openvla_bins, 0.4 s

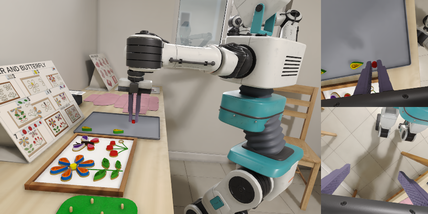R 376 -206 1159, -9 96 28, -75 12 -65, 128. L -113 50 859, -9 95 29, 100 10 -1, 14. Base. Camera 370, 9 -96 -28

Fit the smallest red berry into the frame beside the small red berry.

128 128 128 128 128 128 255 107 156 68 129 124 127 18 128 128 128
